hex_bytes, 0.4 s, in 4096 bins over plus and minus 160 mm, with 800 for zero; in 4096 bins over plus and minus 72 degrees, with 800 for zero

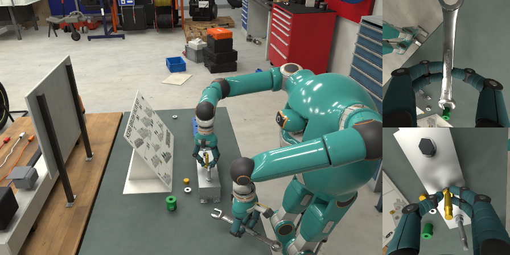R 34 750 1035, 0 100 -1, 96 -1 -28, 10, tips 0 -13 145, 12 14 146, -12 14 146. L 136 727 673, 9 99 11, -65 14 -74, 12, tips 0 17 130, 12 -13 131, -12 -12 131. Base. Camera 830, -2 49 87, 100 4 0

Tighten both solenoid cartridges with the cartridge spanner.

80B7FC80180B8098D5F1780079182C80084E81780083C812800800800800800800FFF800800800800800800800800800800800800
